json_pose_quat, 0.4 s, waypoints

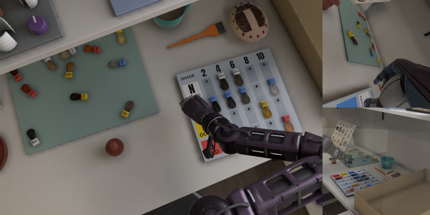R 347 -313 77, 39 -22 -89, 86 43 26, 19, tips 12 18 105, 13 61 105, 5 36 62, -8 34 55, -18 33 50. Base. Camera 177 -104 1130, 20 -12 -97, -52 -85 0
{"arm": {"position": [0.347, -0.313, 0.077], "rotation": [0.229, 0.534, 0.814, 0.012], "gripper": 0.019, "thumb": [0.012, 0.018, 0.105], "index": [0.013, 0.061, 0.105], "middle": [0.005, 0.036, 0.062], "ring": [-0.008, 0.034, 0.055], "little": [-0.018, 0.033, 0.050]}, "base": [0.000, 0.000, 0.000]}

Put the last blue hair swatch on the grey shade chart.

{"arm": {"position": [0.452, -0.242, 0.076], "rotation": [0.136, 0.708, 0.693, -0.006], "gripper": 0.018, "middle": [0.005, 0.037, 0.063]}}
